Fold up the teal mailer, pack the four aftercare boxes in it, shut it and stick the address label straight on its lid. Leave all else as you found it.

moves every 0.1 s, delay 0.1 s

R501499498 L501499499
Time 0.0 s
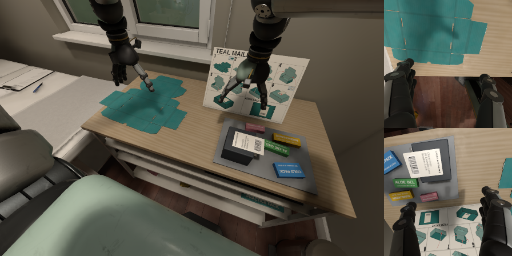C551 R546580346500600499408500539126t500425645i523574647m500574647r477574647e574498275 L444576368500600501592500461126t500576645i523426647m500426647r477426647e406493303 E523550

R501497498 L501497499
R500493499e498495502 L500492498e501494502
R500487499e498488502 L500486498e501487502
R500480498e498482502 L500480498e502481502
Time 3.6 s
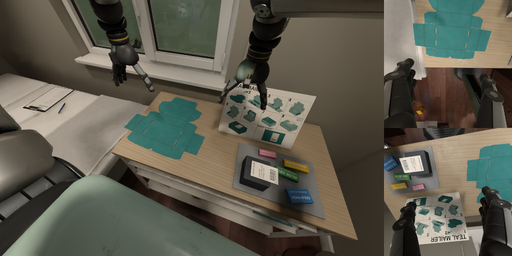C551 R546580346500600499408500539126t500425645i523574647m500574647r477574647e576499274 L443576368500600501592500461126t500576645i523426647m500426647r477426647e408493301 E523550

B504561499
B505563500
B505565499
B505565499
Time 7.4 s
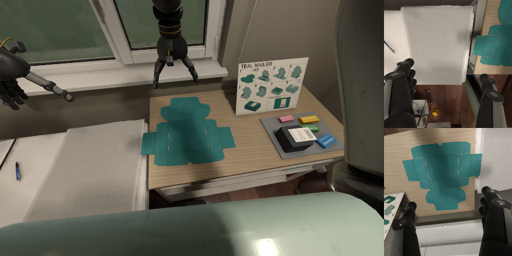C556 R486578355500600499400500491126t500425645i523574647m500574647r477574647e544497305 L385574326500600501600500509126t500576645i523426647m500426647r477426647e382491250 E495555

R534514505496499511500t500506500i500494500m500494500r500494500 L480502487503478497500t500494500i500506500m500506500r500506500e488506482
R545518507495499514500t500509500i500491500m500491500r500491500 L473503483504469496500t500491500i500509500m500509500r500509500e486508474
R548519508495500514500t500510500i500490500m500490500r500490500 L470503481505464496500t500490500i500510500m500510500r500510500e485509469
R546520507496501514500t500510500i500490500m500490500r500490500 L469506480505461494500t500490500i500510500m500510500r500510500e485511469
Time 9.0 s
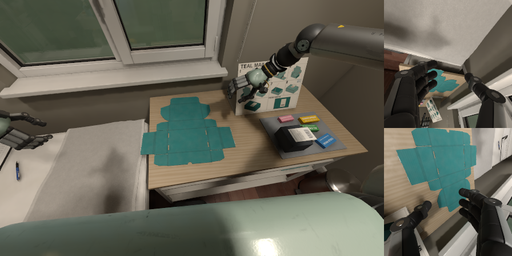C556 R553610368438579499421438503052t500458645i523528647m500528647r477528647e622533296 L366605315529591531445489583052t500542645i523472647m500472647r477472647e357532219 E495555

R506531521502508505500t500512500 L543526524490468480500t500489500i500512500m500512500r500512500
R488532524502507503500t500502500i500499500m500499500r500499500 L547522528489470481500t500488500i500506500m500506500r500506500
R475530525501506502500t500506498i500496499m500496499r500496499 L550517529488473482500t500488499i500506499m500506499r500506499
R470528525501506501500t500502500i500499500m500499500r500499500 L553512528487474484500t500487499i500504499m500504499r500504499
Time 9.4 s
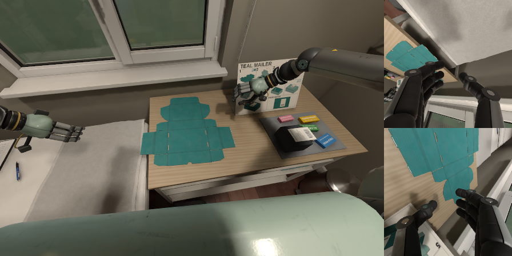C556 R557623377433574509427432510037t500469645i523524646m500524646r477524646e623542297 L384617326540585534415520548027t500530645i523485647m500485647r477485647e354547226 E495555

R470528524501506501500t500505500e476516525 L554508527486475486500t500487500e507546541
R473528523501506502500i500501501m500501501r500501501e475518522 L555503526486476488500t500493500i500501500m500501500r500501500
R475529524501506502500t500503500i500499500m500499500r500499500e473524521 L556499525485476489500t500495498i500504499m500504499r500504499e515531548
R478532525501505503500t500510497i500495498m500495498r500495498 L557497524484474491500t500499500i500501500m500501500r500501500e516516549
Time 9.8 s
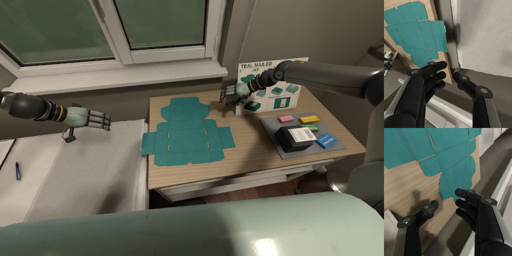C556 R545636388432572515430431516033t500473645i523523647m500523647r477523647e613550307 L408621338546583533412546508011t500517645i523489646m500489646r477489646e357567243 E495555

R480533526502504504500t500501500i500501500m500501500r500501500 L557493525484471493500t500496500e517502552
R485531523502504504500t500500501 L551490524485467496500t500495498i500502499m500502499r500502499e519491553
R487526519502503503500i500503501m500503501r500503501 L547491523485465499500t500486494i500507497m500507497r500507497e523484555
R493515511501502502500 L548500525489473500500t500499501i500499501m500499501r500499501e529482556
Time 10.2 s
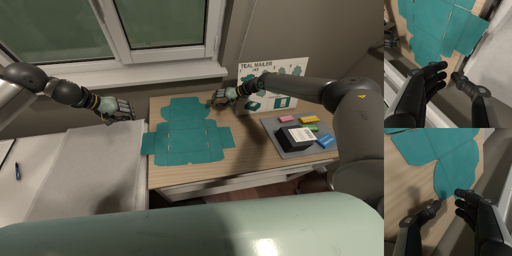C556 R536650399430568520434427519028t500476644i523522646m500522646r477522646e601563314 L431619349541585532424551460006t500514644i523490646m500490646r477490646e364569264 E495555

R498504503 L549512528494485502500t500500501i500499501m500499501r500499501e534484553
L549520529496492503500t500500501i500499501m500500501r500499501e540491551
L549523528497495503500t500502502i500498501m500498501r500498501
L549524528498496502500
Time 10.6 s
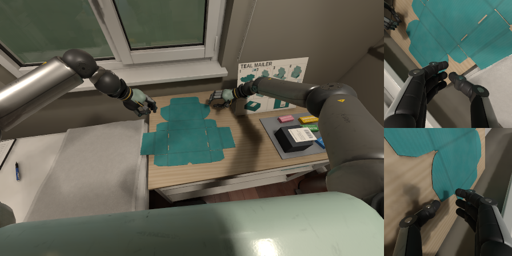C556 R534654402429567522436426520031t500475645i523523646m500523646r477523646e596567315 L454625363529591531438542434000t500510643i523492646m500492646r477492646e383563292 E495555

L548526529498497502500t500502501
L543530531498500502500m500499500
L537534531499503501500
L527538532501506499500
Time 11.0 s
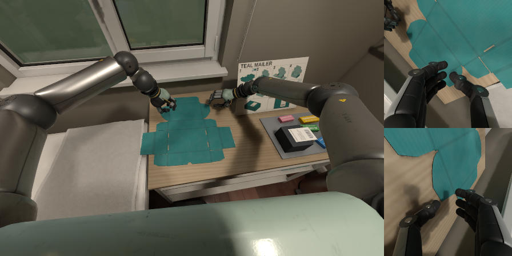C556 R534654402429567522436426520031t500475645i523523646m500523646r477523646e596567315 L472635375526592528439538431004t500512645i523490647m500490647r477490647e400566303 E495555

L518540532502509498500
L511536528502509498500
L508529522502508498500
L503515511
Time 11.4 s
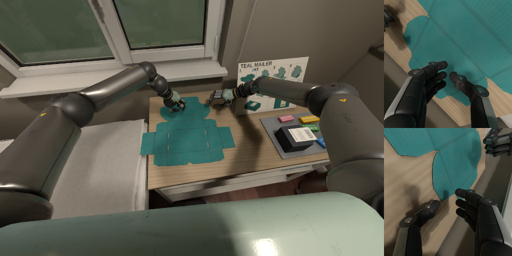C556 R534654402429567522436426520031t500475645i523523646m500523646r477523646e596567315 L481651388529592526432539438004t500512645i523490647m500490647r477490647e419572309 E495555

L500504503
L498499499501500500500
hold
hold
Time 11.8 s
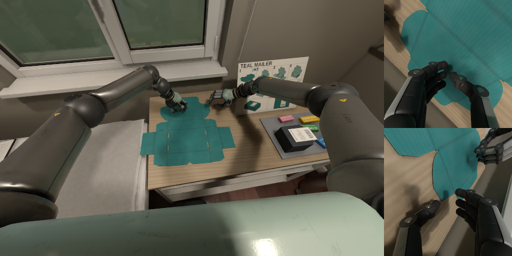C556 R534654402429567522436426520031t500475645i523523646m500523646r477523646e596567315 L483655392531591526430540442004t500512645i523490647m500490647r477490647e423573310 E495555

hold
R499498498 L499499498
L499499497
hold
hold
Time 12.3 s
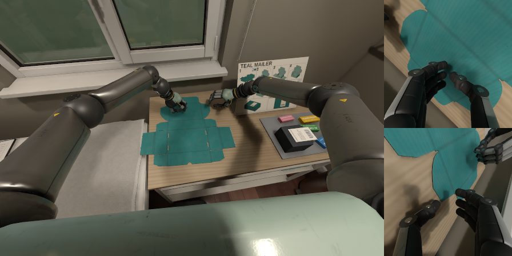C556 R534654402429567522436426520031t500475645i523523646m500523646r477523646e596567315 L482655392531591526430540442004t500512645i523490647m500490647r477490647e423573310 E495555

hold
R494508498500499500500 L498510497500499500500
R490517498 L497520497500498500500
R491518498500499500500 L497521497
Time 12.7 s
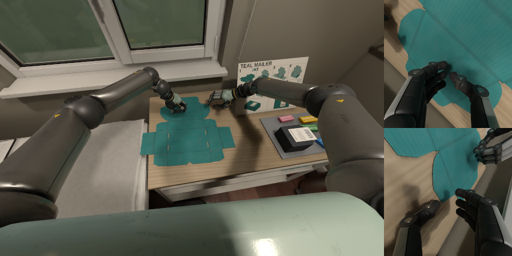C556 R532656402429567521436426519031t500475645i523523646m500523646r477523646e595568315 L482659391531592526430540441004t500512645i523490647m500490647r477490647e423574310 E495555

R497512499 L498513499
R500506498 L499509498
Lt500505503
R499503499t500497500 Lt500507504
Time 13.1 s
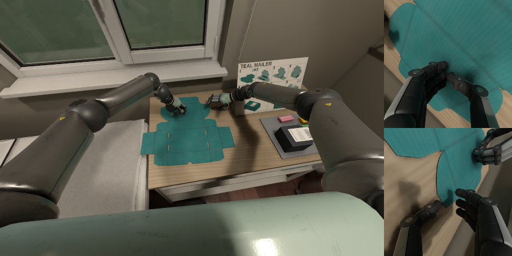C556 R531660402429567521436426519028t500478645i523523646m500523646r477523646e592572317 L481663392531591527431541440000t500507642i523490647m500490647r477490647e424577310 E495555

Rt500496500 Lt500509505
R498502499t500495501 Lt500510505
R494499497t500494501 Lt500511505
R489497496t500494502 Lt500512506
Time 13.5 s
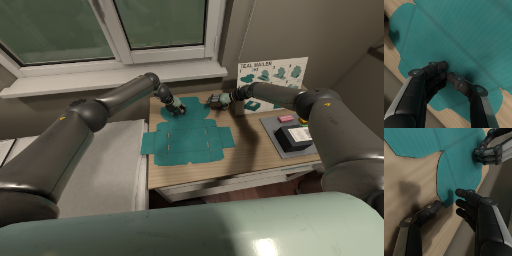C556 R531660402429567521436426519028t500478644i523523646m500523646r477523646e591572317 L481662392531591527431541440000t500507642i523490647m500490647r477490647e424577310 E495555

R488498497t500494502 Lt500513506
R490498498t500495502 L500506499t500514506
R491497498500500501500 Lt500514506
R492494498500500503500 Lt500515506
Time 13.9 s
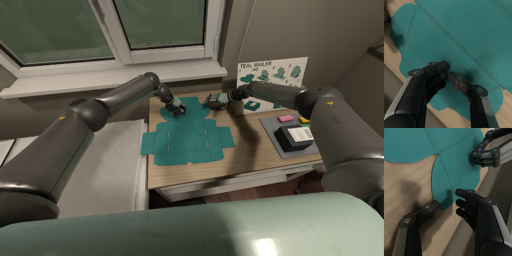C556 R528659402429567522435426519034t500472645i523523646m500523646r477523646e591571317 L481662392530591527431541440001t500509644i523490647m500490647r477490647e424577310 E495555

R493491497 Lt500515505
R493487497500499503500t500503500 Lt500515505
R491484498501499503500t500506499 Lt500516505
R488483498501500504500t500509498
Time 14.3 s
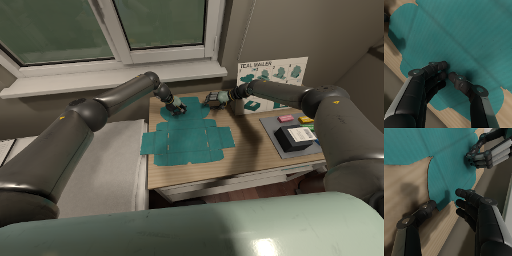C556 R527655401428565522437424518039t500466647i523523646m500523646r477523646e593570316 L481662392531591527431541441003t500510644i523490647m500490647r477490647e424576310 E495555

R484484498t500511498 Lt500516505
R483485497500499504500t500513498 Lt500516505
R490489498500499503500t500513498 Lt500516505
R502495499499500501500t500511498
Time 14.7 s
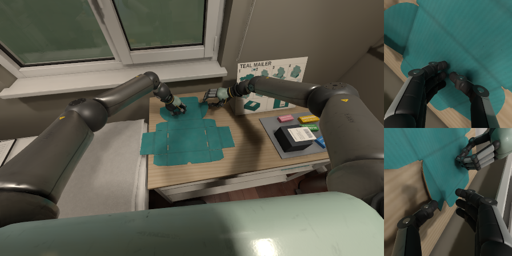C556 R524649401426563523439422517033t500473645i523523646m500523646r477523646e596567316 L481661393530591527431541441004t500511644i523490647m500490647r477490647e424576310 E495555

R513506501t500504499 Lt500516505
R519517502t500498500
R515525499t500496501
R507524497t500496501
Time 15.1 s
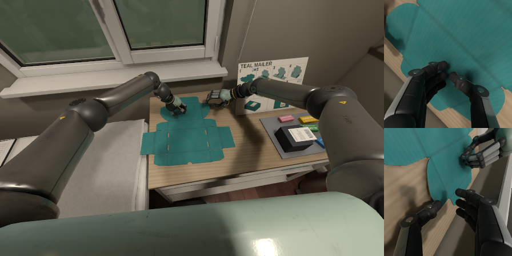C556 R529653401426563522440422518028t500478644i523523646m500523646r477523646e597569315 L482661392531591527431541441004t500511644i523490647m500490647r477490647e424576310 E495555

R497517493500498500500
R489506492501496500500
R484501491501494501500
R482500491500493502500
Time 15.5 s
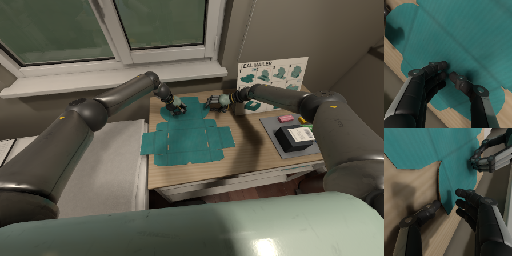C556 R528659398424563520439422515030t500475645i523523646m500523646r477523646e595573315 L482661392531591527431541441004t500511644i523490647m500490647r477490647e424576310 E495555

R482499492500493502500
R485499493501493502500
R491499495500495501500
hold
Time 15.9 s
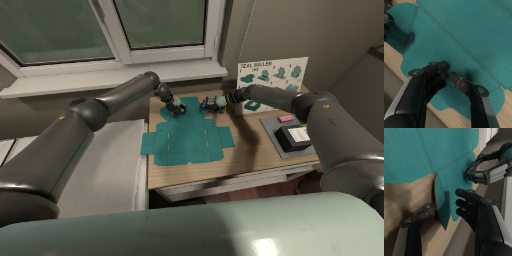C556 R521659395421560512441420508032t500474645i523523646m500523646r477523646e591574316 L482661392531591527431541441004t500511644i523490647m500490647r477490647e424576310 E495555

hold
hold
R499501499i500497500m500497500r500497500 L499492495
R499501498i500495500m500495500r500495500 L500477491500499499500t500515505
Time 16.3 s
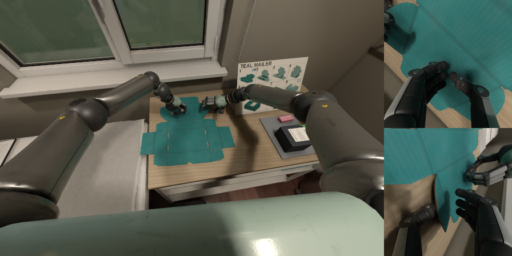C556 R521659395421560511440420508032t500474645i523523647m500523647r477523647e590574317 L481661392531591527431541441005t500512645i523490647m500490647r477490647e424576310 E495555

R500501497501499500500 L504478476502497498500e471509489
R501501497i500495500m500495500r500495500 L507486459504495497500t500494498e462527478
R501502497i500495500m500495500r500495500 L507494447505493496500t500489497e460533471
R501502496i500495500m500495500r500495500 L508498442505492495500t500489496
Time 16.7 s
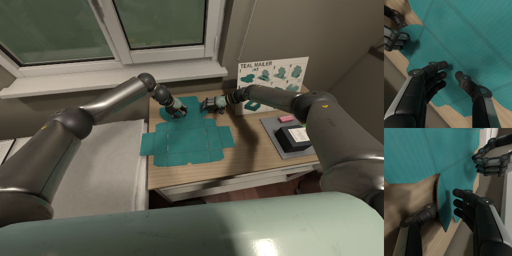C556 R521660394421560511440420507023t500477644i523518647m500518647r477518647e590574316 L484654379532589532435545438015t500522648i523490647m500490647r477490647e412581304 E495555

R501503497499499500500i500495500m500495500r500495500 L511501437505491495500
R502504497i500495500m500495500r500495500 L512502435505491495500
R501504497i500495500m500495500r500495500 L512503437505492495500t500498499
R502504496500499500500i500495500m500495500r500495500 L512503437505492495500e483519473
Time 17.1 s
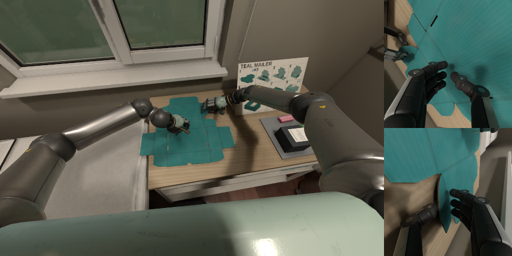C556 R522661394420560509441420507015t500479644i523512647m500512647r477512647e589575316 L488655353533584543448554434006t500514645i523490647m500490647r477490647e398592291 E495555

R501504496i500495500m500495500r500495500 L510506444505493496500t500499500e487517475
R501504497i500495500m500495500r500495500 L508512457504495497500e491516477
Rt500499501i500499500m500499500r500499500 L505517473502497498500e494513482
Rt500506499i500497498m500497498r500497498 L502519489e495508489
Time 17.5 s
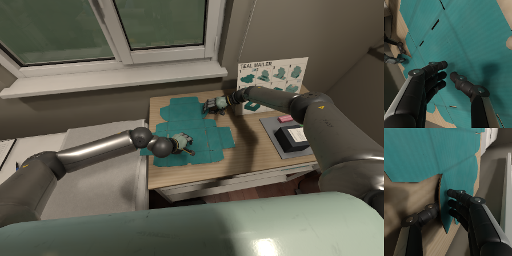C556 R522661394420560509441420506008t500481643i523506647m500506647r477506647e589576316 L492659332533579551457561433005t500513645i523490647m500490647r477490647e392601280 E495555

R501499497503498501500t500512495i500494496m500494496r500494496 L500515498
R501492496510494503500t500516493i500492495m500492495r500492495 L499508499500500500500
R501483493518492506500t500514494i500494497m500494497 L500505500
R502475489526493509500t500513495i500495499m500493498r500491497e535495484 Lt500508504
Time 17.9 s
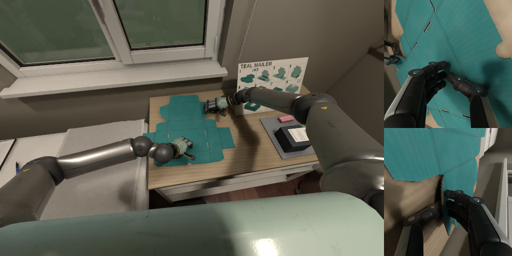C556 R522659393418556510443418494000t500486642i523502643m500503644r477504645e591576316 L493663330533579552458561433000t500506642i523490647m500490647r477490647e391603276 E495555

R504470482534493513500i500495498r500492497 Lt500509505
R505468476539492516500i500493497m500492497 Lt500511505
R505470470542489518500t500513494i500492496 Lt500512506
R505474466544485518500r500493497 Lt500514506
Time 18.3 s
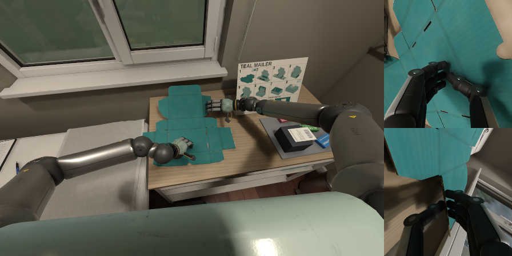C556 R524646386407530523462424447000t500487642i523502644m500502645r477503645e607576307 L492663330533579552458561433000t500506642i523490647m500489647r477490647e390603277 E495555

R505479461547481516500 L499504502500500500500t500515506
R506484458549479514500t500513495m500492496r500493498 Lt500516506
R505491456548478510500 Lt500516506
R505498455547478506500e482520502 Lt500517506
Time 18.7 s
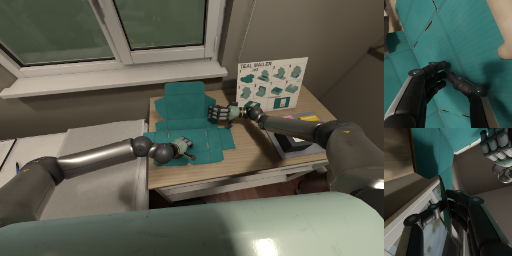C556 R526638369400498504496475403000t500487642i523503645m500502645r477502645e609587300 L493663331533579552458562433001t500508643i523490647m500489647r477490647e390603277 E495555

R504502459543478502500i500490495r500494497 Lt500518506
R502507464539478499500 Lt500518506
R501510471532481496500 Lt500519506
R500511476526483493500 Lt500520506
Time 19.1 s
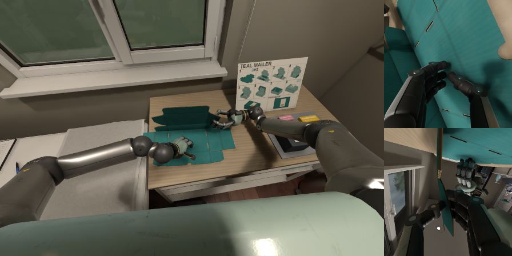C556 R528639352404502472527535410000t500488642i523503645m500503645r477503646e604590302 L493662331533579552458562433001t500509644i523490647m500489647r477490647e390603277 E495555

R499509484518487492500
R499506491511491493500 Lt500521506
R498503497505496495500t500511496i500489494m500490495r500491496
R498501500 Lt500522506
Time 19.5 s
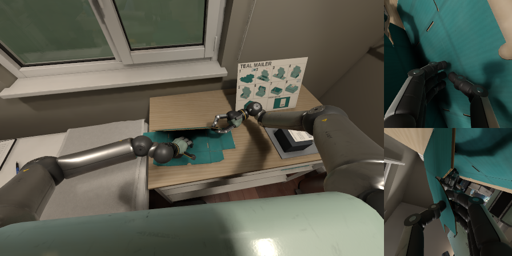C556 R529643346411519459544553427000t500488642i523502645m500504646r477505646e600582310 L493662331533578553459562433002t500509644i523490647m500489647r477490647e390603277 E495555

R498497505495503499500
R497492514486508501500
R496488524477513503500 Lt500522505
R496488530470518503500
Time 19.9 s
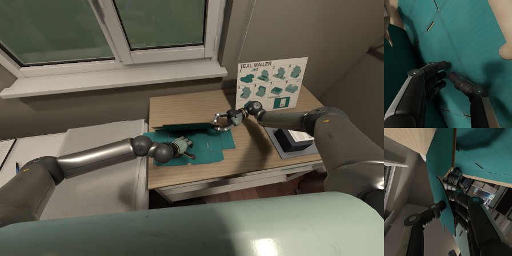C556 R529641349408514463539544419000t500488642i523503645m500503646r477504646e600583309 L493662331533578553459562433003t500510644i523490647m500489647r477490647e390603277 E495555

R495491533465521501500i500487493m500489495r500493497 Lt500522505
R494494536460524498500
R494498535461523496500
R494501532464521494500i500487492m500490495r500496498
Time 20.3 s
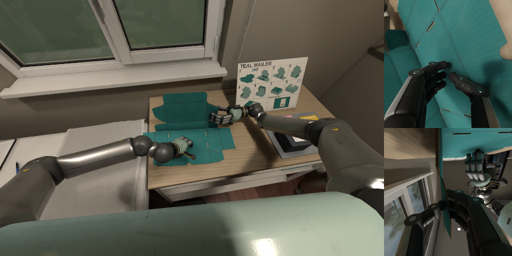C556 R527637364401500490510495401000t500487642i523503646m500502645r477502645e604588303 L493662331533578553459562433004t500511644i523490647m500489647r477490647e390603277 E495555

R495503525472516493500 Lt500521506
R496503518480511494500
R497502511488507496500
R498500505494503497500
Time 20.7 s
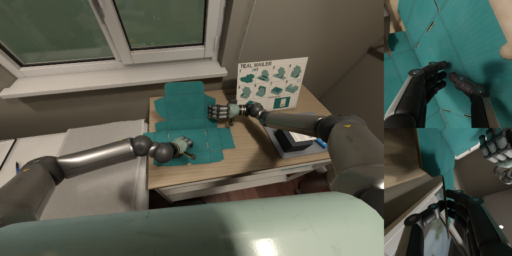C556 R526639374401508508489460409000t500487642i523503645m500502645r477502645e609583302 L493662331533578553459562433004t500511644i523490647m500489647r477490647e390603277 E495555

hold
hold
Ri500486492m500491495r500497499
R499499500501500500500t500506498i500493497m500495498r500499500
Rt500501500i500500501m500500501r500499500
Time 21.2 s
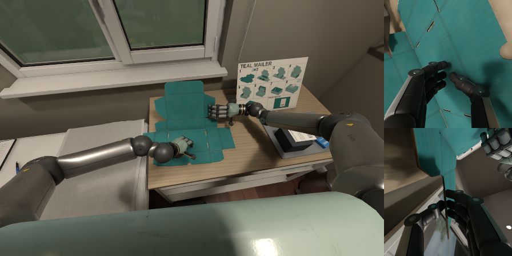C556 R526639374401510509487457411000t500487643i523503645m500502645r477502645e609581303 L493662331533578553459562433004t500511644i523490647m500489647r477490647e390603277 E495555

Rt500499500i500501500m500501500r500501500
Lt500520507
Rt500499500i500500499m500501499r500501500
Ri500501499r500502500
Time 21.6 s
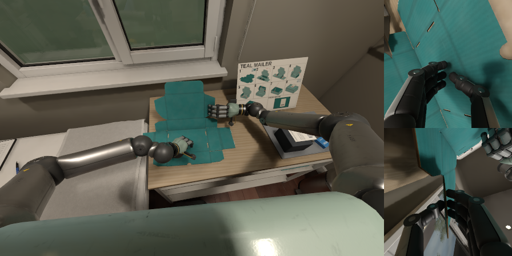C556 R526639375401509510487457410001t500485643i523505646m500504646r477503645e609582303 L493662331533578553459562433004t500511644i523490647m500489647r477490647e390603277 E495555

Rt500495500i500505499m500505500r500506500
Rt500488501i500513501m500513501r500514501
Rt500484501i500517501m500516501r500516501
Rt500489501m500515501r500515501
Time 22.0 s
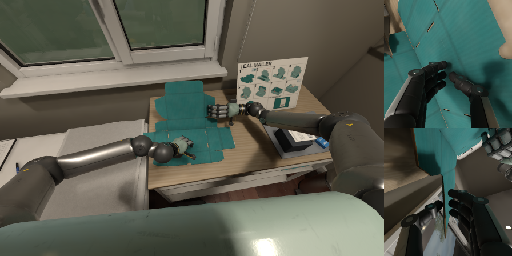C556 R526639375401510510487457410015t500478644i523512646m500511646r477511646e609582303 L493662331533578553459562433003t500510645i523490647m500489647r477490647e390603277 E495555

Lt500521505
hold
hold
hold
